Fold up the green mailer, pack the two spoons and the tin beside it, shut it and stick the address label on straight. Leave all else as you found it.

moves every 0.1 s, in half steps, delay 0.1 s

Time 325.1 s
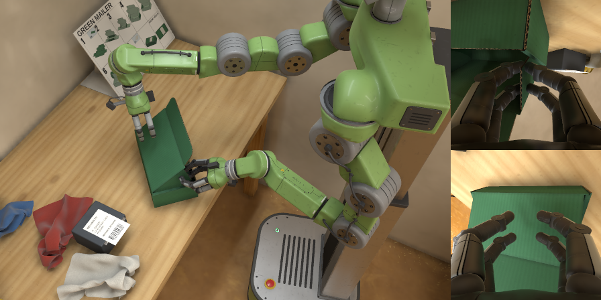C552 R441784487516596477473527592031t519477647i518523647m482523646r482476646e508719507 L473797453412546511493509401000t518504645i518492646m482495646r482508643e589769398

R520524509501502504500
R519512513499506504500
R523506516499514502500
R530502520500520500500 Li501544461m501536473r501471483
R535502524501524498500m500501501
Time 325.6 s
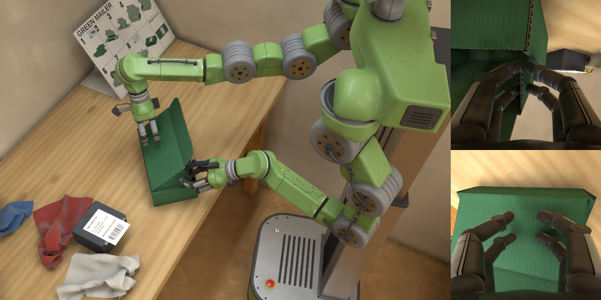C552 R444789489513597478475524594031t519477647i518523647m482522646r482476646e513727508 L473797453412546511492509401000t518505645i518493646m482495646r482508643e589768398

R540502527501528498500
R543502526501530498500 Li501544460m501536473r501472483
R545502524501530498500m500503501
R546502520499528498500
R545504518499526498500m500504502 Li501543461m501535474r501472483
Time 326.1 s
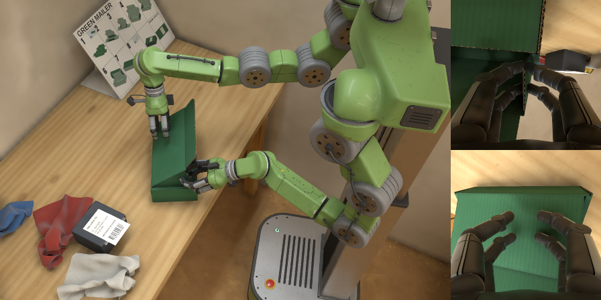C552 R452789494507597477496524597031t519477647i518523647m482521646r482476646e526735511 L473797453412546511492509401000t518505646i518493646m482495645r482508643e589768398

R538504514501524498500m500505502
R529504510501518498500
R515502504m500506502 L500500500t499474484i501542462m501534475r501471482
hold
Rm500506501
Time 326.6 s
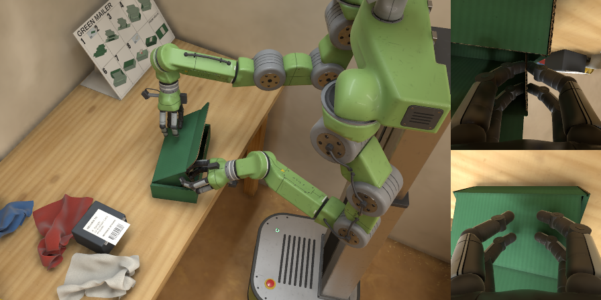C552 R461789497503597475515524596031t519477647i518523647m482521646r482477646e536738513 L473797453412546512492509401000t518506646i518494645m482496645r482508644e589768399

hold
R504498493494502500500m500506501 Lt500473482i501543460m501536473r501469480
R511486472477502502500m500506501
R520474456462502504500
R528468456455502507500e537516516
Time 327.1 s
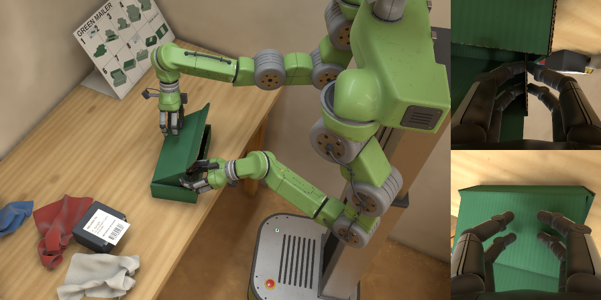C552 R462788495502595469516530594031t519477647i518523647m482526647r482476646e537738514 L473797453412547512492509401000t518506646i518494645m482496645r482508644e589768399

R533468461453502506500e541524517 Li501543460m501536473r501469480
R532472465453502506500m500499500 Li501543460m501536473r501469480
R524480471460502504500 Li501543460m501536473r501468480
R515494481477502502500m500498500 Li501543460m501536473r501468479
R508502492m500498500 Lt500482491i501530479m501524486r501480489
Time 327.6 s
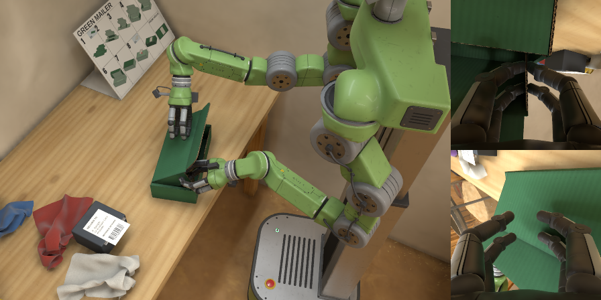C552 R468781485496579438515561578031t519477647i518523647m482526647r482476646e547743517 L473797453412547512492509401000t518506646i518494645m482496645r482508644e589769399

Lt500497499i500506498m500505499r500496499
Lt500501500i500499500m500499500r500501500
Lt500501500i500499500m500499500r500501500
R502502501 Lt500501499i500499499m500499499r500501499
hold
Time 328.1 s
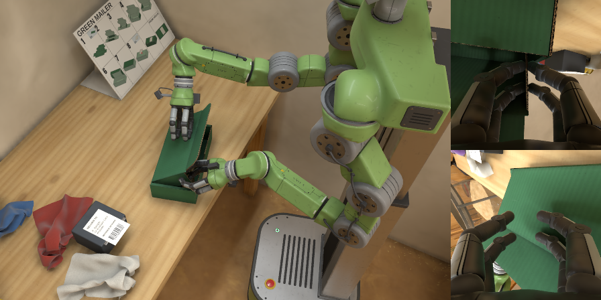C552 R469781483496575434515566573031t519477647i518523647m482522647r482476646e548744517 L473797453412547511492509401001t518509646i518492646m482494646r482511645e589769399

L500498500t500502499i500497499m500497499r500502499
L501496496494502500500t500505500i500494501m500491501r500506502
Rm500503501 L502494494489504501500t500507500i500493501m500491501r500508502
L504492493489508503500t500508500i500492501m500491501r500508502
L513490491491508502500t500507500r500504501
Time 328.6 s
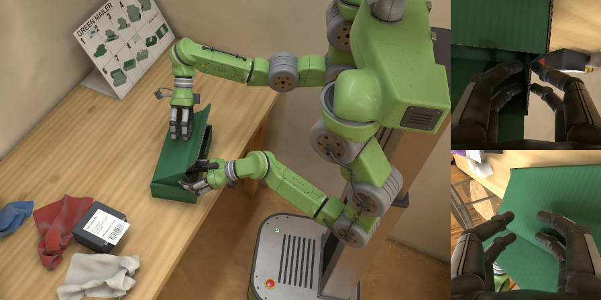C552 R469781483496575433515566573031t519477647i518523647m482521646r482476646e548744517 L473797452412547511491507401009t518514646i518489646m482489645r482514645e589769399

Rm500504501 L529484491494504500500t500503501m500497501r500501501
L544478491t500499501m500498501r500499501
L553478487
Rm500505501 L551480472t500502500i500495500m500495500r500503500
Re500498500 L537482439r500504500e568472485
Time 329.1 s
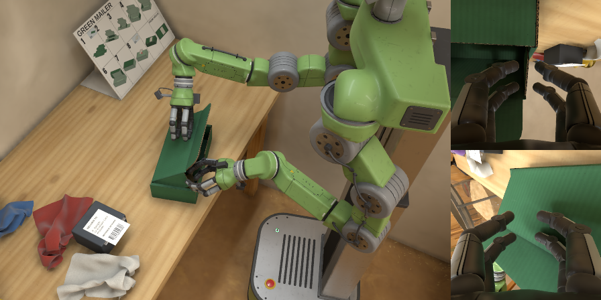C552 R469781483496574433515566573031t519477647i518523647m482522646r482476646e548744517 L479793450413547512487501401022t518520647i518482646m482482647r482519647e594765392

L519484426
Rm500505501 L510490453
L504494486t500501500
hold
hold
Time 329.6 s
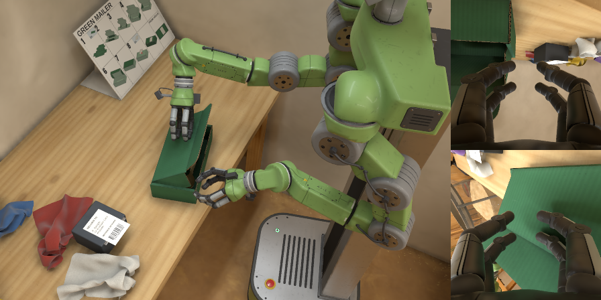C552 R469781483496574433515566573031t519477647i518523647m482523647r482477646e548744517 L486790438413547512487501401029t518523647i518477646m482477647r482523647e608759393

hold
R506500500500502500500 L506492479498498485500t500501500i500498500m500499500r500501500
R511504499500504500500 L514480462494498467500t500502500m500498500r500502500
R517512498499504502500m500503501 L530468462492502452500
R521522499 L546464473492504442500
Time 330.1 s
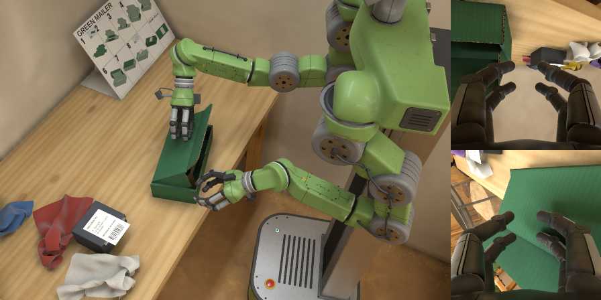C552 R470781483495575434516566573031t519477647i518523647m482524647r482476646e549744517 L487789434418556510489500401032t518524647i518476646m482476647r482524647e609758398

R521532499 L553468503492504436500
R519538497 L552476536491504433500
R514542495 L544484561491502433500
R509544498 L532490575489502433500
R504542499 L518494575489502439500
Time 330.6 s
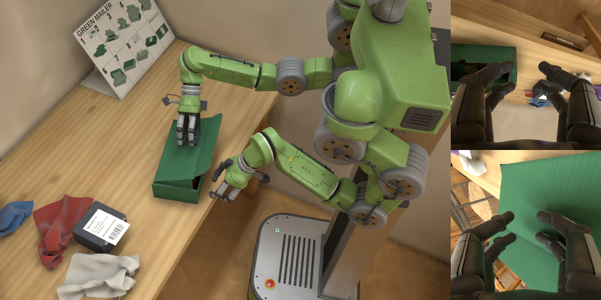C552 R474789482494575434517566573031t519477647i518523647m482522647r482477646e554748516 L500783438459591506486500401034t518525647i518475646m482475647r482525647e592754405

R499540502 L509496562492502450500
R499530502 L505498543496502466500
Rm500505501 L503498519
hold
R502500499500500500500 L504498499500500500500
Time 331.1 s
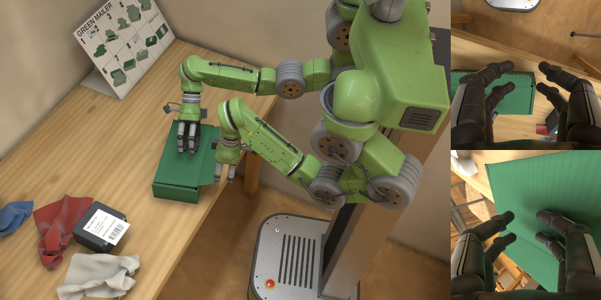C552 R474797482494574433517567573029t519477647i518522646m482522647r482477646e555751516 L503783451494600500484499401034t518525647i518475646m482475647r482525647e570745414

hold
hold
L500500500
hold
L503500503
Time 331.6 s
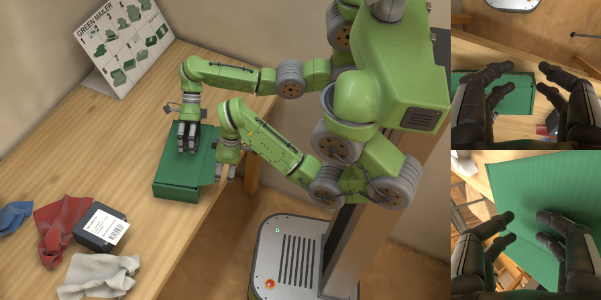C552 R474797482494574433517567573030t519477647i518522646m482523647r482477646e554751516 L504783451494600500484499401034t518525647i518475646m482475647r482525647e570745414

Re500498500 L508502523e491514504
Re500496500 L514504549e481520510
L512512580
L505522599500502500500
L488538600
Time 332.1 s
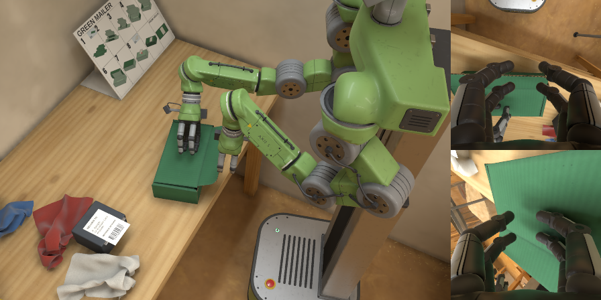C552 R474797482494574433517566573030t519477647i518522646m482523647r482476646e554750516 L506785463494600500484499401034t518525647i518475646m482475647r482525647e567748416

L476548591502502501500
L488554555
L506554518
L513556497
Rm500501500 L509554496
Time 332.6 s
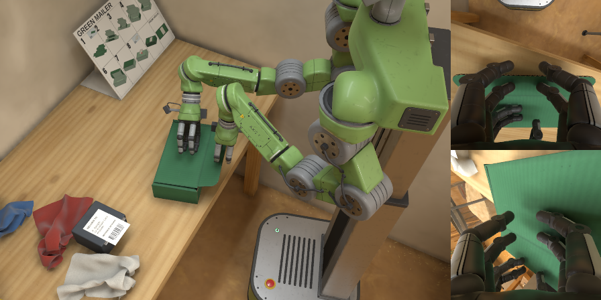C552 R474797483494574433517567573030t519477647i518523646m482525647r482476646e554750516 L503796478495600499483499402034t518525647i518475646m482476646r482525647e559753424

Rm500498499 L501552498
Rm500497499 L490548499
L484540500
R500498500m500498500 L483530502m500499501
L485522500
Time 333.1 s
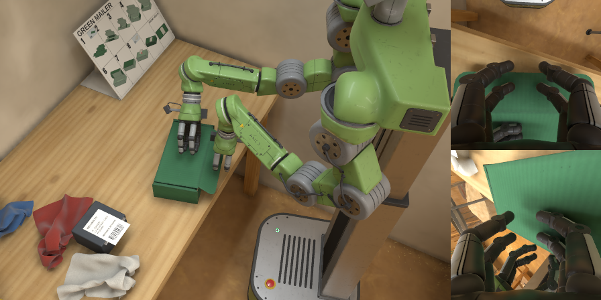C552 R474797482494574433517567573030t519477647i518522646m482524647r482477646e554750516 L502808478494600501482499402034t518525647i518475646m482476646r482525646e559758424

R501496498 L485516500
R501496498 Lm500498501
L501500498
L526496494
L548488492m500500499
